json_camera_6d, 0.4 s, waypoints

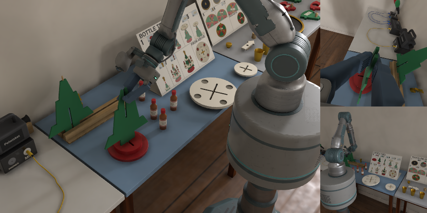R -132 -25 1318, -58 81 -8, -71 -46 54, 5. Base. Camera 1074, 0 -76 -65
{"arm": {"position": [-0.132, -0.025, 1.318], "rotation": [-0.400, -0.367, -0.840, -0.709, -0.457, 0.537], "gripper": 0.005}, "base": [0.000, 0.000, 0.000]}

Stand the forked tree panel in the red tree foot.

{"arm": {"position": [-0.132, -0.019, 1.324], "rotation": [-0.401, -0.363, -0.841, -0.710, -0.457, 0.536], "gripper": 0.000}, "base": [0.000, 0.000, 0.000]}
